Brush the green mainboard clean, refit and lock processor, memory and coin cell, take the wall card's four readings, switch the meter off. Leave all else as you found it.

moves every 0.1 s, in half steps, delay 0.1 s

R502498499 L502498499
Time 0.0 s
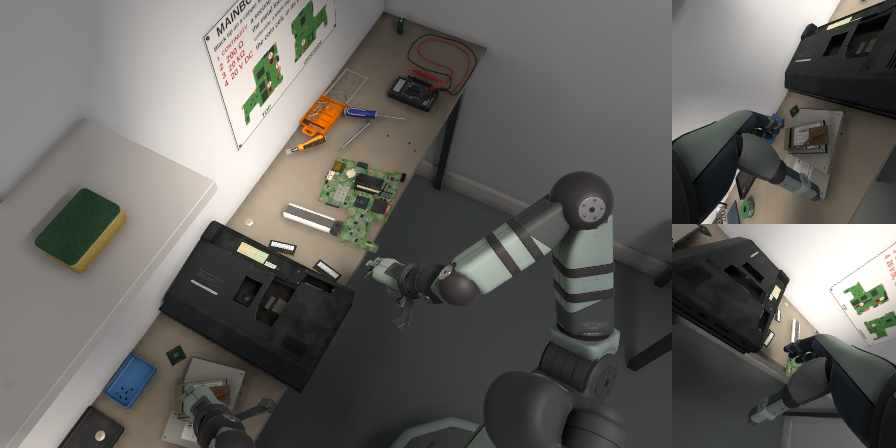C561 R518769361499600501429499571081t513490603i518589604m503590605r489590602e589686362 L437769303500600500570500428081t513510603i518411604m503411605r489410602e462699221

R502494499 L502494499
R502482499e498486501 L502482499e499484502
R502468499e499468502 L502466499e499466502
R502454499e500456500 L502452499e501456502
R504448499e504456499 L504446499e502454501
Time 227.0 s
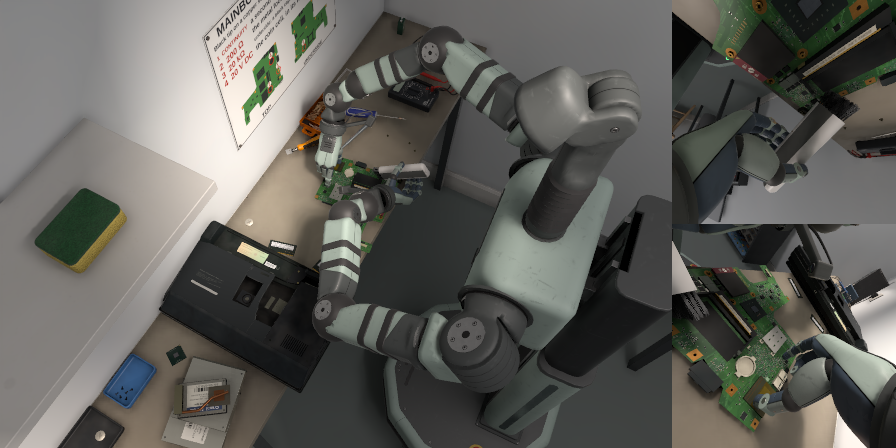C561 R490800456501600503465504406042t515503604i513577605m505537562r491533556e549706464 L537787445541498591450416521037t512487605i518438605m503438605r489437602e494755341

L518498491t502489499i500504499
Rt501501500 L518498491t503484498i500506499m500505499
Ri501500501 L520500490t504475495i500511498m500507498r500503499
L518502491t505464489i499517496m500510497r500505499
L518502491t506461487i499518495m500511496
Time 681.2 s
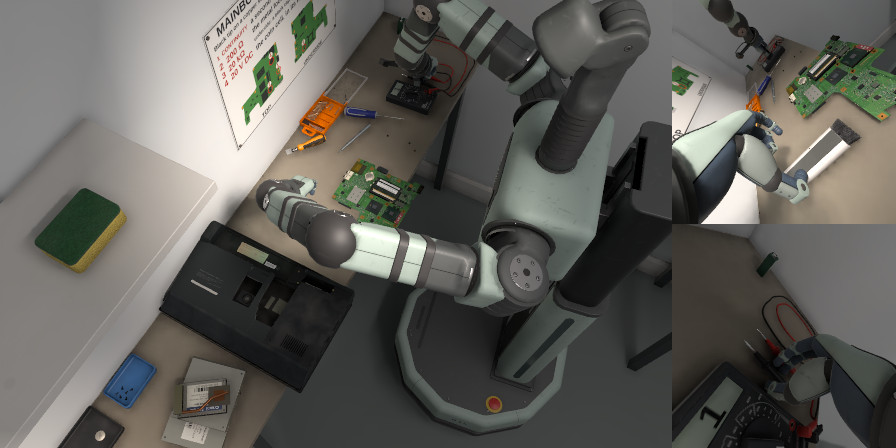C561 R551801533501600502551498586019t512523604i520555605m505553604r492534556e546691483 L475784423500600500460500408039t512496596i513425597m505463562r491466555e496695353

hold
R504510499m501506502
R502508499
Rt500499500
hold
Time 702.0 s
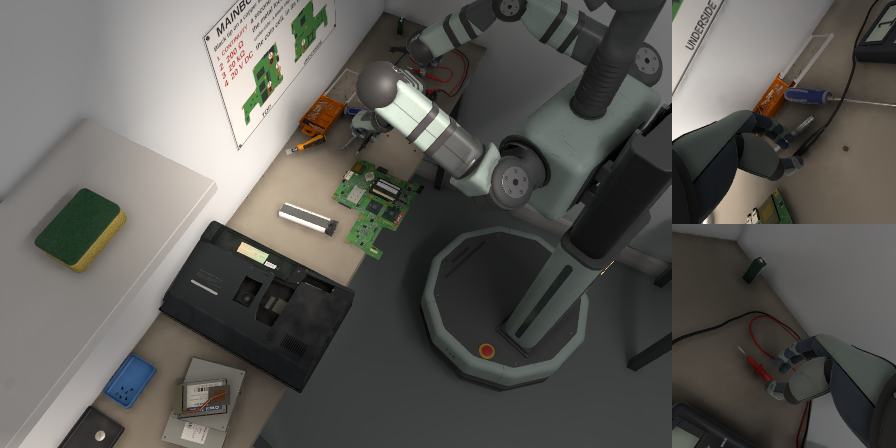C561 R556798540500600500552500585020t513523604i520556606m506556606r492533555e590708501 L513798482500600500581500442020t513477604i520444605m505444605r491466556e517696431

R504516499 L504516499
Ri500501500
hold
Lt500501501
Rt500501500i500499500m500498500 Li500501500m500501500
R502506499t500504500i500495500m500495500 L502504499t500497500i500504500m500504500
R502502499 L500502500t500496500
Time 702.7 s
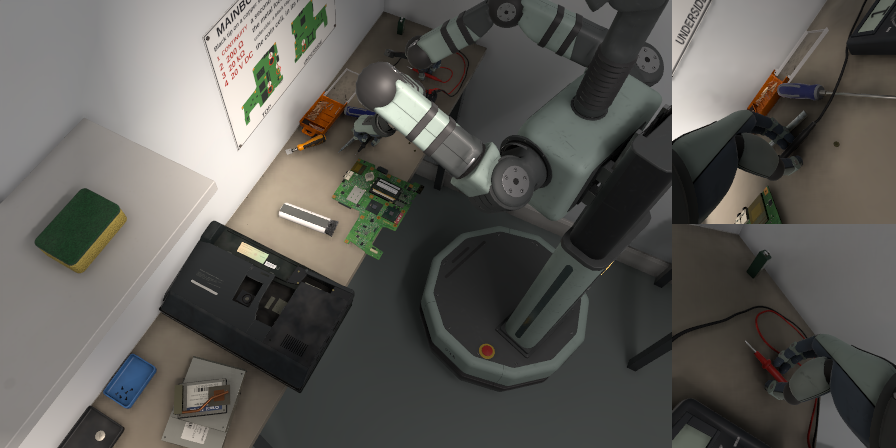C561 R555801540500600501552499585019t513523604i520555605m506555605r492533555e589711501 L514801482500600501581500442019t512476604i520444605m505444605r491466556e517698433

Ri500495500m500495500 Li500505500m500504500
R501502498t500504500i500494500m500495500 Lt501495500i500505500m500504500
Ri500494500m500495500 Lt501495500i500505500m500504500
Rt500503501i500494500m500495500 Lt501495500i500505500m500505500
R501502498t500499500i500493499m500499499 Lt501494500i500505500m500505500
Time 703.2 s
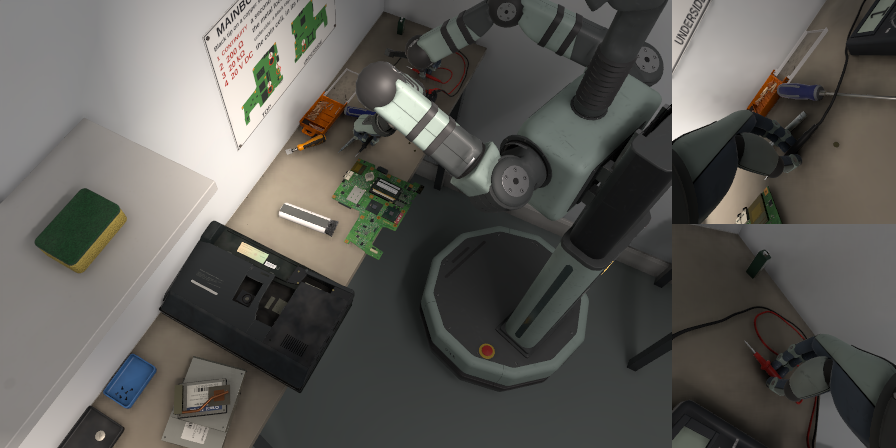C561 R556801540500600500552499585008t513528604i520549606m506548606r492533555e589711501 L514801482500600500581500442010t512473605i520451605m505451605r491466556e517698433

Rt500503499i499498499m500498499 Lt500499500i500503500m500505500
Rt501508497i499497498m499497498r500500499 Lt501495498i500502499m500501499
Rt501513496i498496498m499495498r500500497 Lt501490497i499503498m500502498r500500498
Lt502486495i499505497m499503497
Ri499495498m500494497 Lr500500497
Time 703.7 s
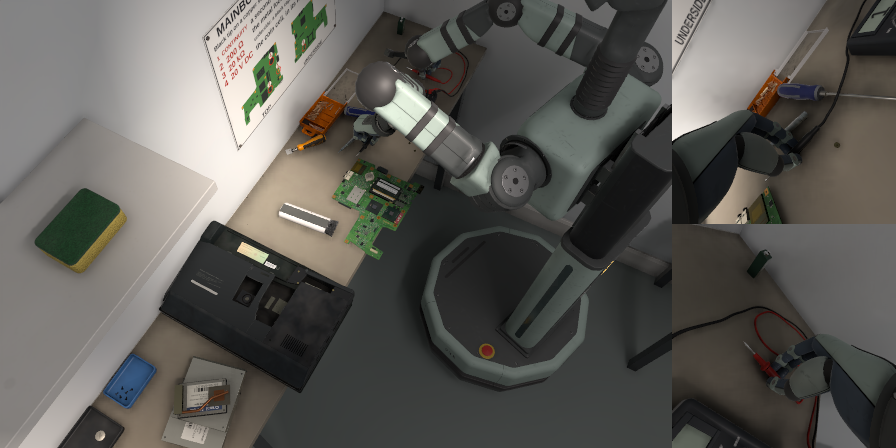C561 R555801540500600500552500585006t513528604i520546605m505547605r492534554e589711501 L514801482500600500581500442007t512473605i520454605m506453605r491466555e517698433

Rr500500498 Lt501487496i499505498m499505498
Rr500500498 Lm500505498r500500498
R504498499 L501498498r500500498
R504480501m499495498r500500498 L501486498502498499500r500500498
R505456503496500501500 L499472496507498496500
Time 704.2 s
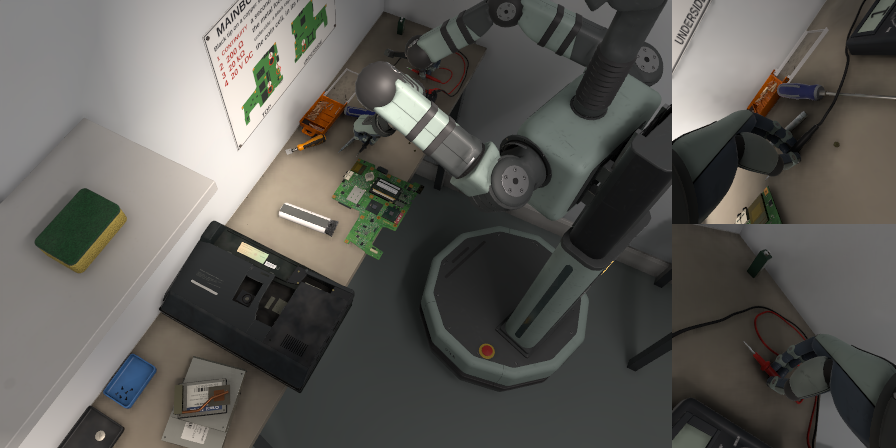C561 R555801540500600500552500585005t513529604i520546605m506546605r492534551e589711501 L514801482500600500581500442005t512471604i520453605m505453605r492466552e517698433

R509424512490500501500 L500470492516494491500i498506498r500500498
R513400519483500498500r500501498 L500476485527490485500
R517390524479500499500 L500482484532488481500
R516390523477500500500 L498484484533488483500i499506498r500499498
R516388523475502498500 L498486486531488483500e463536408
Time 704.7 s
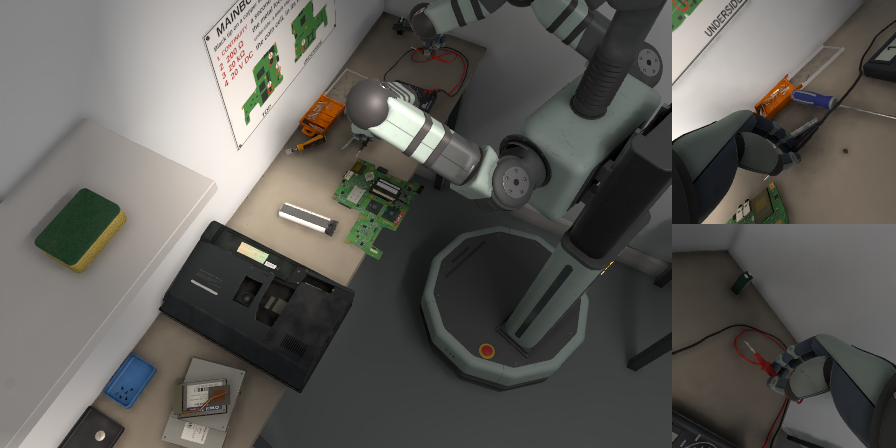C561 R557781543501599489552509585005t513529604i520546605m505546605r492534548e596697502 L514795480510598518585501447005t512471604i519453605m505453605r492466549e511697418

R521392515473502499500r500501499 L498486486530488482500e468544403
R531412485465504499500 L498486486530488482500e476546403
R545436453454508500500e522464490 L500488485529490484500r500499499e483546413
R549474427452510498500e533464506 L502492491518494491500
R547506411454512498500e539470523 L503496497
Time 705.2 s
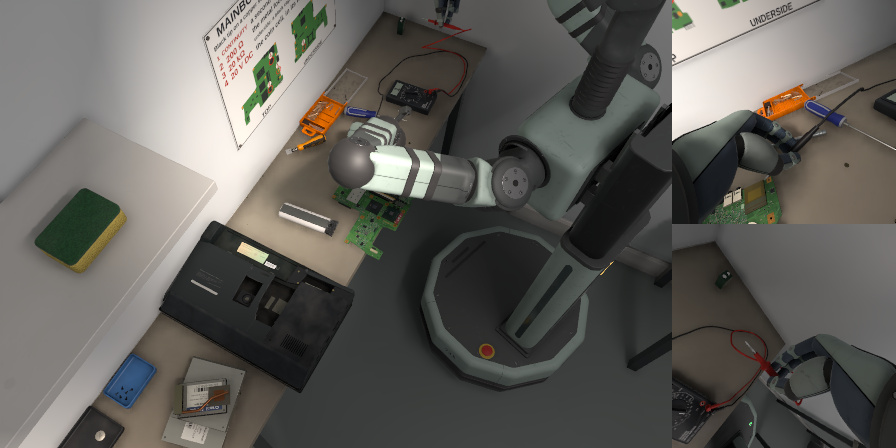C561 R564756541500592460555533577005t512529604i520546605m505547605r492535547e602687500 L513791478522587545590500457005t512471604i520453605m505453605r492465547e504707394

R534526404458512497500e537484531 L502498501502500499500
R522532405464512495500
R508536405469514492500
R497538405473514491500
R490538409475512492500e496530532
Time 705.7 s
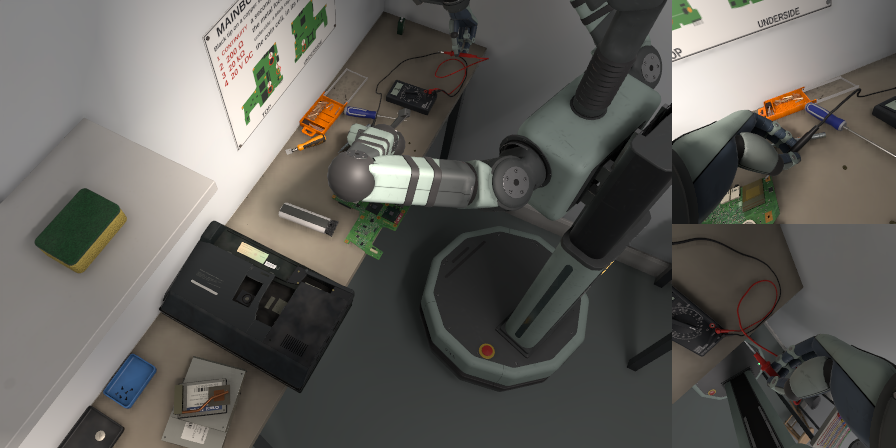C561 R571761515497572431564555554005t512529604i520546605m505547605r492535547e611683508 L513791477523585548591500457005t512471604i520453605m505453605r491464547e503709391

R489536412477512492500
R487536412477514492500
R483534413478514494500
R482530418479516497500
R481528420481516499500
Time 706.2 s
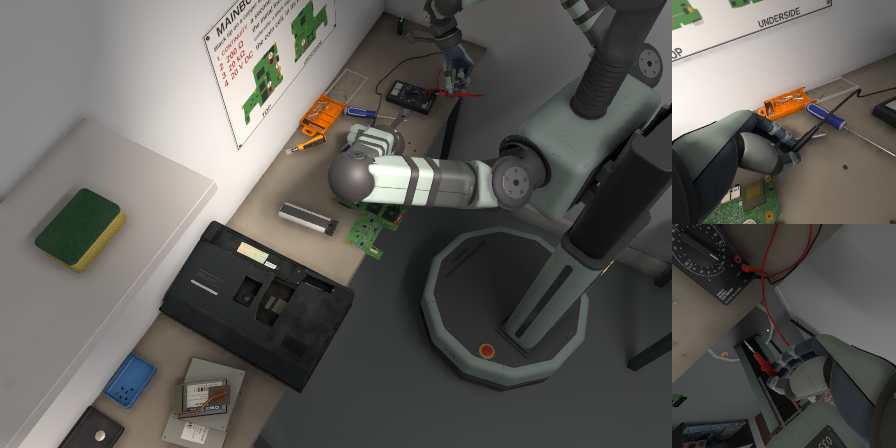C561 R566771491492556418574559533005t512529604i520546605m505547605r492535547e610694518 L513791477523585548591500457005t512471604i520453605m505453605r491464547e503709391

R479526423481516499500
R477522423479516499500
R475520424480518501500
R477520428480518503500
R477518430480518503500
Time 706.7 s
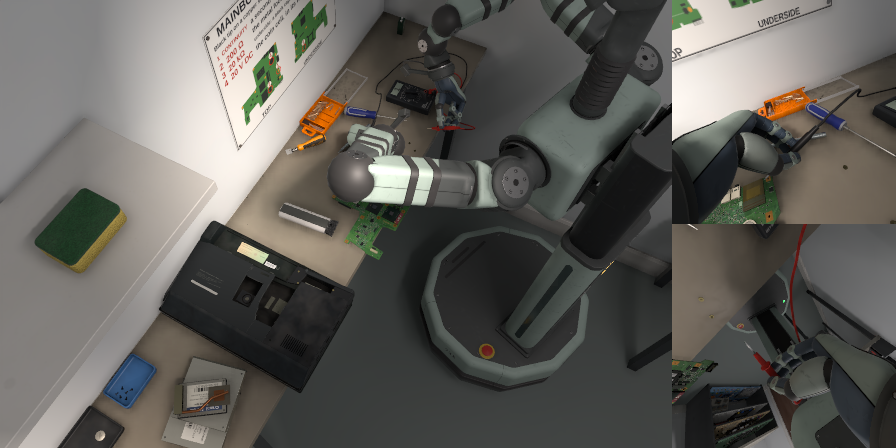C561 R559777470480540411577562511005t512529604i520546605m505547605r492535547e608713526 L513791477523585548590500457005t512471604i520453605m505453605r491464547e503709391

R475518430482518503500
R472520435483518505500
R472522441483518507500
R471520452486516508500
R471520460488516509500
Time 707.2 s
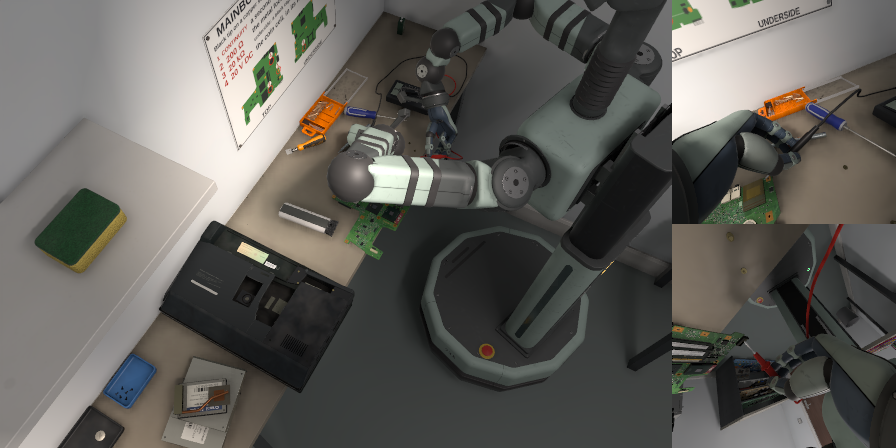C561 R550782452464524410575565487005t512529604i520546605m505547605r492535547e606731527 L513791477523585548590500457005t512471604i520453605m505453605r491464547e503709391

R469520463488518509500
R473518468488516509500
R484512479
R496504493
hold
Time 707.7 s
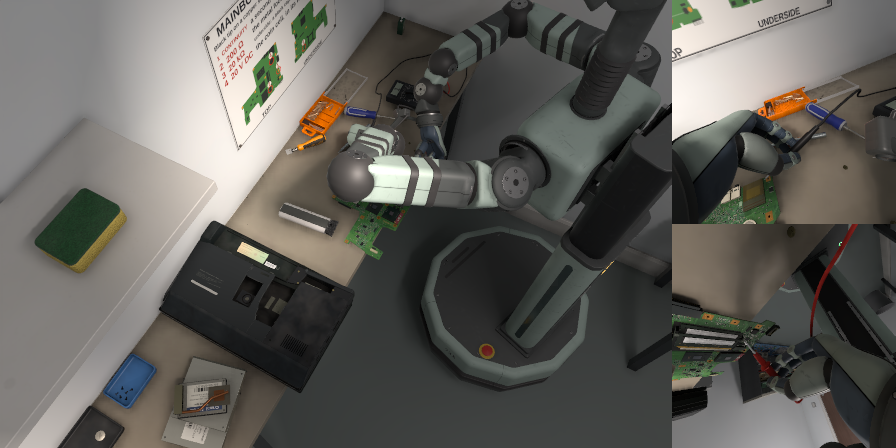C561 R542786444451513414567568472005t512529604i520546605m505547605r492535547e605742525 L513791477523585548591500457005t512471604i520453605m505453605r491464547e503709391

R502498501500502500500
hold
hold
L505504505
L506510509
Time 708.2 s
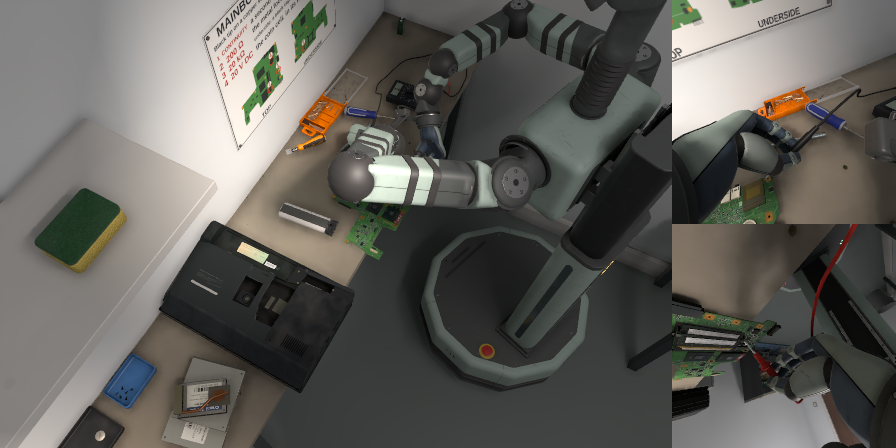C561 R542786444450513414567568471005t512529604i520546605m505547605r492535547e605742525 L513791477523585548590500457005t512471604i520453605m505453605r491464547e503709391

L502510508
L499508502
hold
hold
L502500499
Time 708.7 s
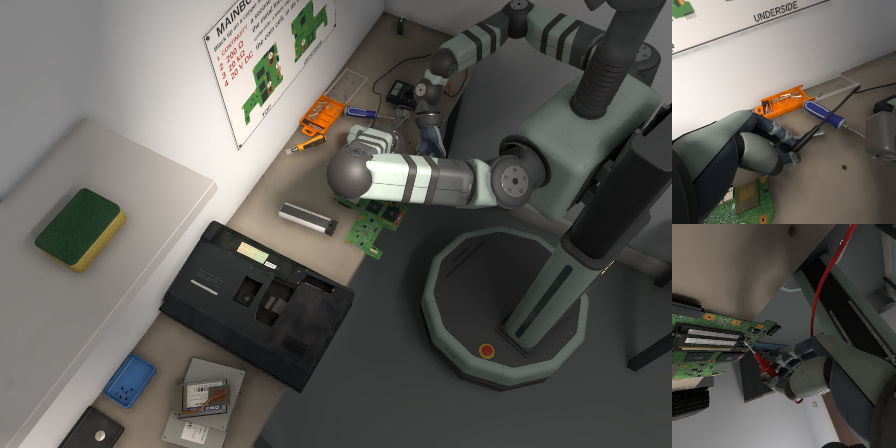C561 R542786444450513414567568471005t512529604i520546605m505547605r492535547e605742525 L513793478523585548590500457005t512471604i520453605m505453605r491464547e503710393

hold
hold
hold
R499512504
R496524509 L502500499
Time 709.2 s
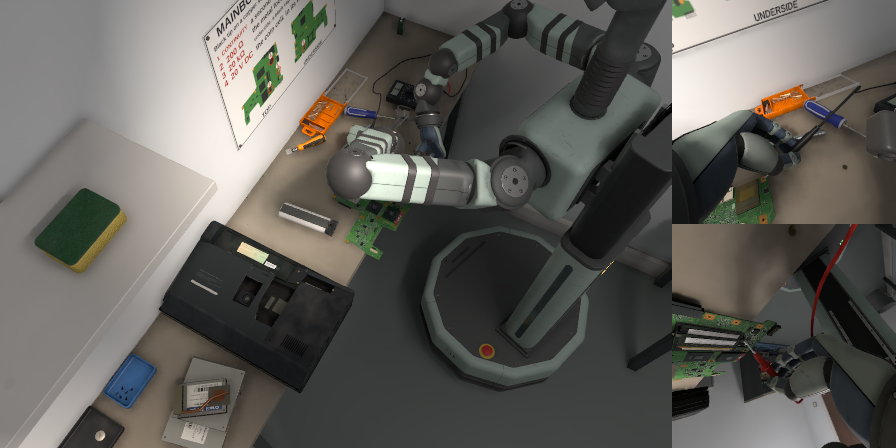C561 R542786444450513414567568471005t512529604i520546605m505547605r492535547e605742525 L513794478523585548590500457005t512471604i520453605m505453605r491464547e503710393

R496526507
R499520502
R501514498
R503510495
R503506497 L502498499
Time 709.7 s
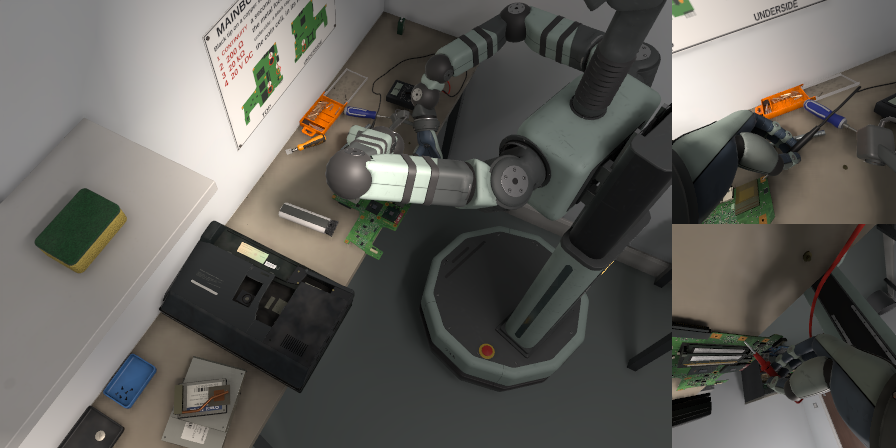C561 R541792445450513414567568471005t512529604i520546605m505547605r492535547e605744524 L513794478523585548591500457005t512471604i520453605m505453605r491464547e503710393

hold
hold
hold
R503502495
R502504493
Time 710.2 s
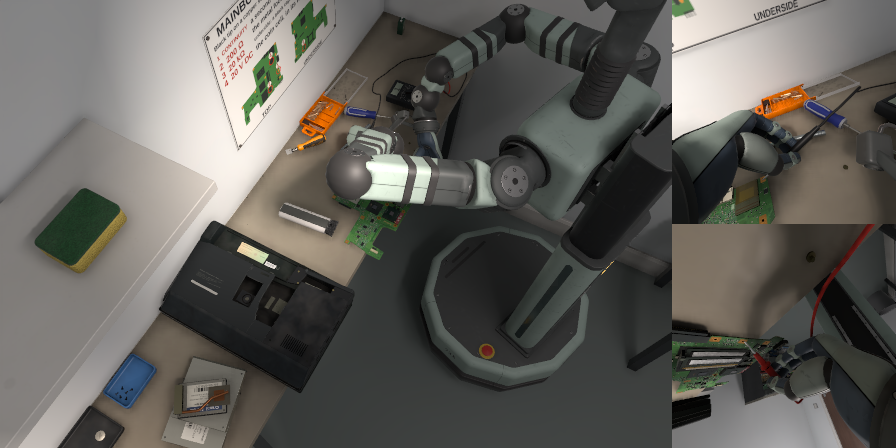C561 R541793445450513414567568471005t512529604i520546605m505547605r492535547e604745524 L513794478523585548591500457005t512471604i520453605m505453605r491464547e503710393

hold
hold
hold
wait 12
R506482492
R515468479
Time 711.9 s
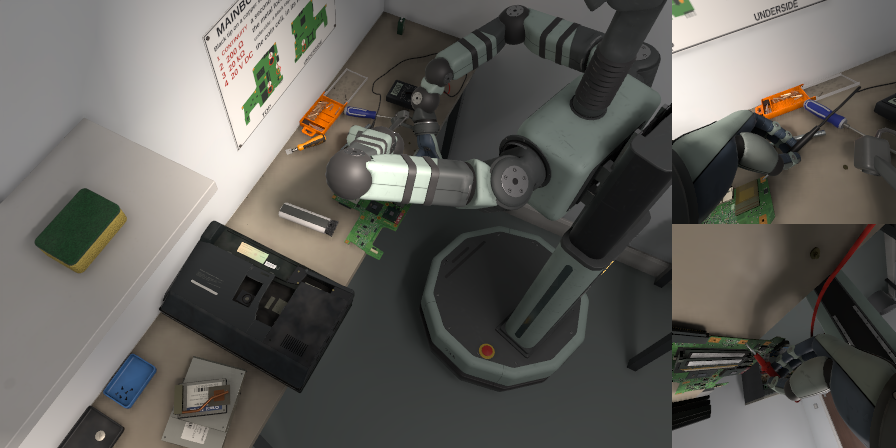C561 R541793444450513414567568471005t512529604i520546605m505547605r492535547e604745523 L513794478523585548590500457005t512471604i520453605m505453605r491464547e503710393

R529470455
R543482430
R551488418498498501500 L505492505497500503500
R551486418 L507488511491502505500
R548486425e489524480 L508496514478506512500
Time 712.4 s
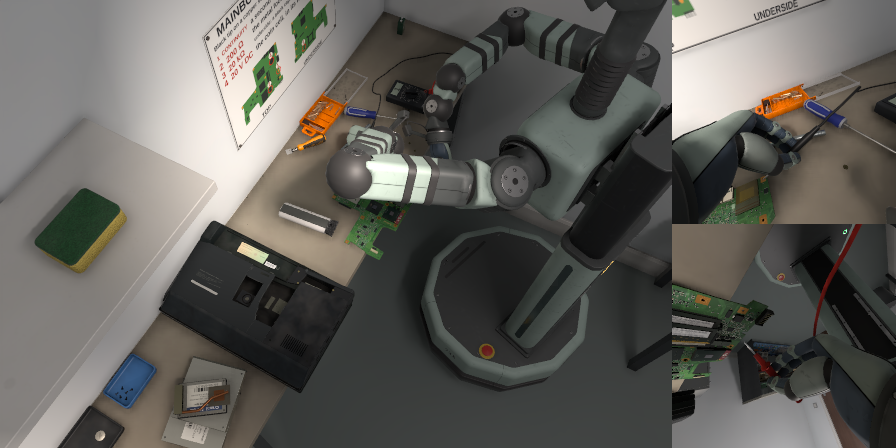C561 R549788430451512414567568471005t512529604i520546605m505547605r492535547e604747523 L513793479522585548591500458005t512471604i520453605m505453605r491464547e503709394

R543490435e486522479 L506506515465510518500
R527494462e490512486 L509512516458510522500
Re497504495 L508514514459510523500
L507516512466508519500
L506520509475506513500
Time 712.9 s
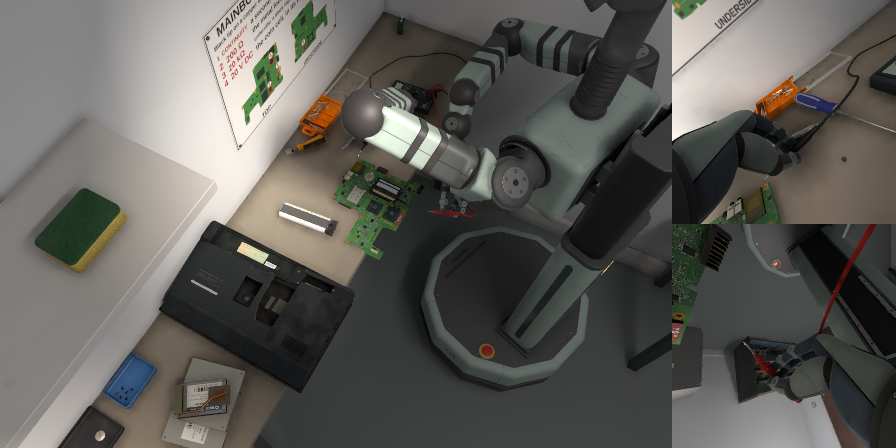C561 R556786417451512414567568471005t512529604i520546605m505547605r492535547e602751519 L514796482510598519587501450005t512471604i520453605m505453605r491464547e511698420

L505522503486504508500
L504520499
L502514499
L502504499500500500500
hold
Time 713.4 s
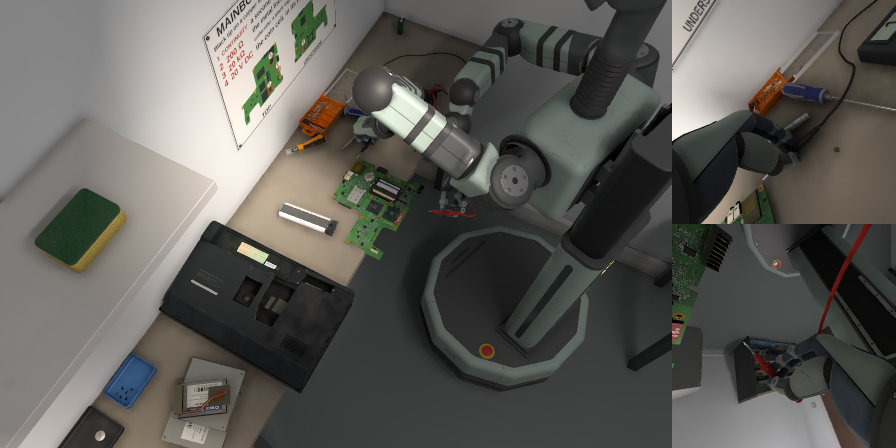C561 R556786417451512414567568471005t512529604i520546605m505547605r492535547e602751519 L514801482504600507585500448005t512471604i520453605m505453605r491464547e515699431

hold
hold
Lt501490497
Lt500495499i500502499m500502499
Lt500501500i500499500m500499500
hold
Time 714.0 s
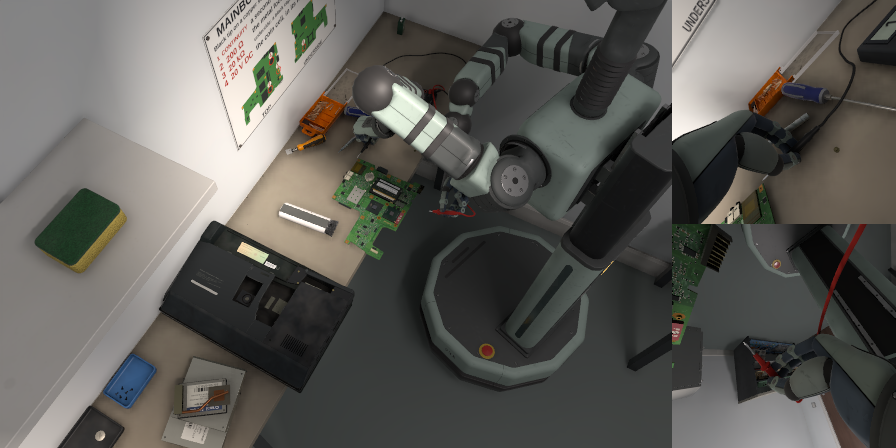C561 R556786418451512414567568471005t512529604i520546605m505547605r492535547e602751519 L514801482504600507585500448006t512471605i520453605m505453605r491464547e515699431

Lt500501500i500499500m500499500
Lt500501500i500499500m500499500
Lt500502500i500498500m500498500
Lt500507500i500494500m500493500r500501501
Lt500508500i500493500m500491501r500501504
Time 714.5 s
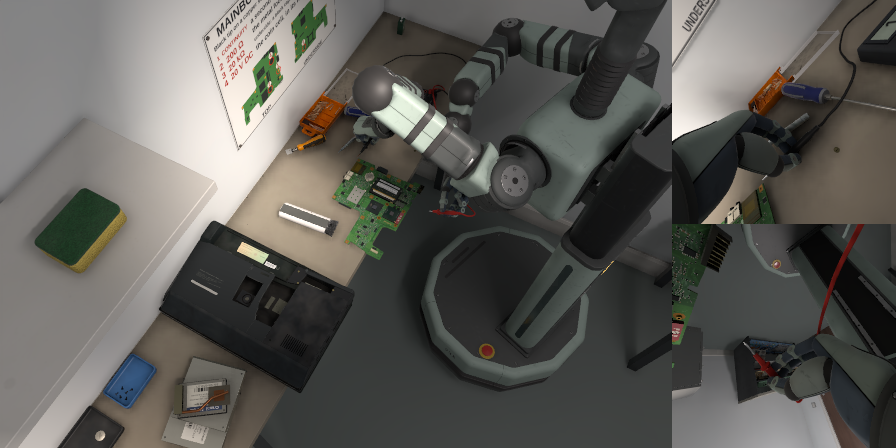C561 R556786418451512414567568471005t512529604i520546605m505547605r492535547e602751519 L514801482504600507585500448010t512473604i520451605m505451604r491464547e515699431

Lt500508500m500491501r500501505
Lm500493501r500500505
Lr500501504
Lt500498500r500501504
Lt501496500i500501500
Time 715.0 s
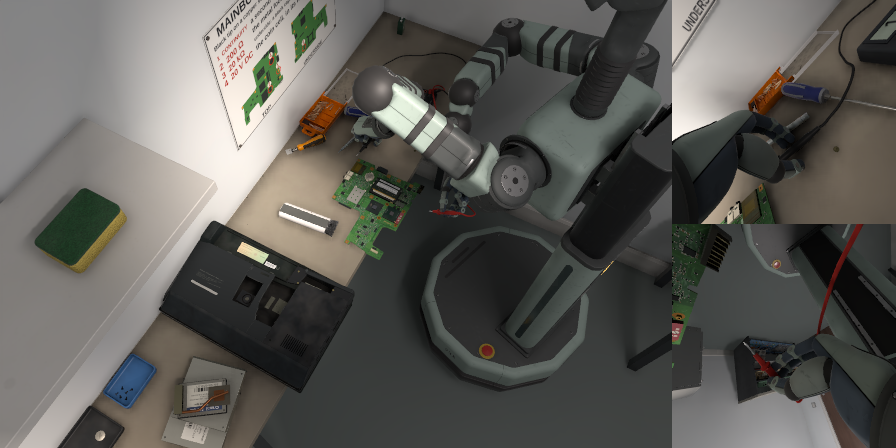C561 R556786417451512414567568471005t512529604i520546605m505547605r492535547e602751519 L514801482504600507585500448025t512481604i520444605m505443604r492466553e515699431

Lt501491499i500503499m500501500r500500501
Lt501489498i499505499m500503500r500500498
L501480502t501493498i499503499
L502450501t500501500i500498500m500500501r500500499
L511428511500510500500t499508502i501494501m500497501r500500502
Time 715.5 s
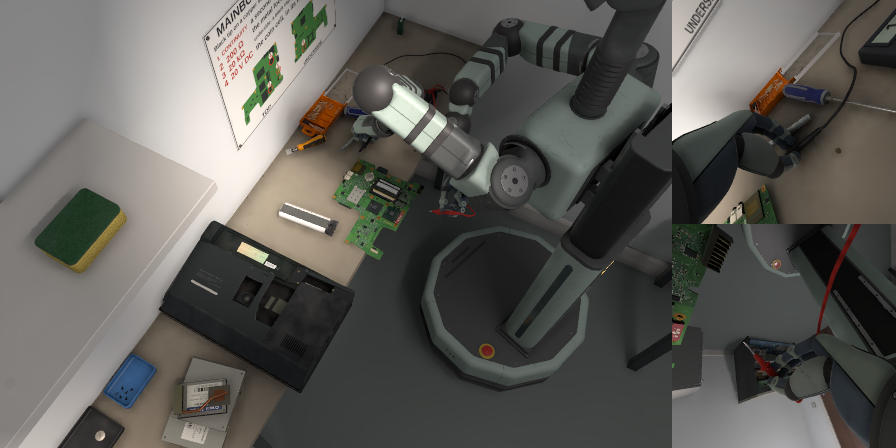C561 R556786418451512414567568471005t512529604i520546605m505547605r492535547e602751519 L514798482504600507585500448011t513470603i519448604m505445604r492466553e515698431

L524426529501526502500t499509502i501494501
L541446553499548504500e506482482
L558472578497566505500i500498500e498502501
L566490590497578505500
L568494593499582504500
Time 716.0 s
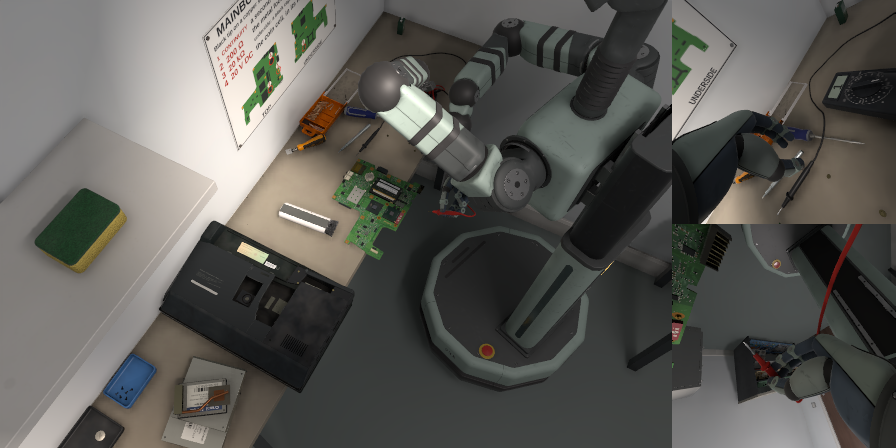C561 R556786417451512414567568471005t512529604i520546605m505547605r492535547e602751519 L524785495504600504559501419025t512479605i520442605m505442605r492466555e518690426

L570494591499582504500
L572494591499582504500
L563494582499574504500
L552496569499560504500
L534496543501540502500
